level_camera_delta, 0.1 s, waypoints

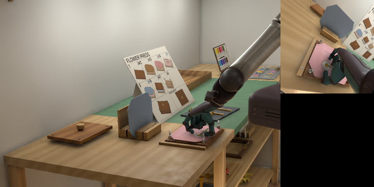R 189 485 1454, 0 100 0, -79 0 61, 25, tips 16 19 107, 16 75 107, 6 43 74, -9 40 65, -22 40 58. Base. Camera 505, -1 22 98, 100 4 0

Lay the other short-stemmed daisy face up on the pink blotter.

R500479503499500500502t500498500i500502500m500500501r500500500l500499501 B500500500
